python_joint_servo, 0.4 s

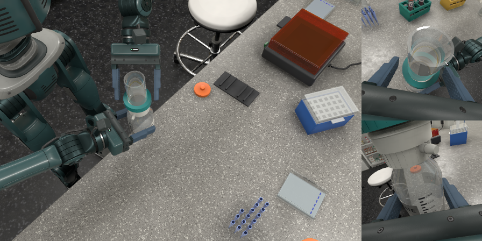R joints 53 46 -88 109 -102 -1 -20, 448 0 997, 40 88 -24, 91 -42 -1, 68. L joints 95 42 -99 123 -117 39 34, 444 -3 1115, 39 -65 -65, -87 -50 -2, 84. Torso joints 497. Base. Camera 746 -326 1743, -24 44 -87, 86 51 2
right.servo_j([0.922, 0.811, -1.533, 1.894, -1.780, -0.013, -0.349])
right.gripper.move(0.068)
left.servo_j([1.649, 0.735, -1.730, 2.141, -2.035, 0.676, 0.589])
left.gripper.move(0.084)
torso.move(0.497)
base.move(0.000, 0.000, 0.000)

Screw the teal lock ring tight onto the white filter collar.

right.servo_j([0.925, 0.812, -1.537, 1.894, -1.780, -0.018, -0.349])
right.gripper.move(0.059)
left.servo_j([1.792, 0.603, -1.755, 2.027, -1.717, 0.869, 0.463])
